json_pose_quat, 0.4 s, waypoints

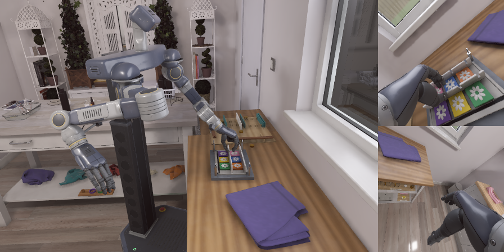R 140 -527 253, 0 0 -100, 96 -27 0, 96, tips 15 -12 123, 21 106 124, 4 106 125, -13 107 122, -28 104 102. L 440 97 95, 7 0 -100, -94 -32 -6, 16, tips 15 -31 124, 24 -62 125, 6 -62 125, -10 -40 63, -21 -39 57. Base. Camera 716 -1077 755, -36 84 -40, 93 37 -5
{"right": {"position": [0.140, -0.527, 0.253], "rotation": [0.001, -0.796, -0.606, -0.001], "gripper": 0.096, "thumb": [0.015, -0.012, 0.123], "index": [0.021, 0.106, 0.124], "middle": [0.004, 0.106, 0.125], "ring": [-0.013, 0.107, 0.122], "little": [-0.028, 0.104, 0.102]}, "left": {"position": [0.440, 0.097, 0.095], "rotation": [0.019, -0.813, 0.581, -0.028], "gripper": 0.016, "thumb": [0.015, -0.031, 0.124], "index": [0.024, -0.062, 0.125], "middle": [0.006, -0.062, 0.125], "ring": [-0.010, -0.040, 0.063], "little": [-0.021, -0.039, 0.057]}, "base": [0.000, 0.000, 0.000]}

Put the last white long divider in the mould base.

{"right": {"position": [0.140, -0.526, 0.254]}, "left": {"position": [0.420, 0.260, 0.106], "rotation": [0.017, -0.816, 0.578, -0.020], "gripper": 0.017, "index": [0.024, -0.063, 0.126], "middle": [0.007, -0.062, 0.125], "ring": [-0.010, -0.040, 0.066], "little": [-0.021, -0.039, 0.059]}}
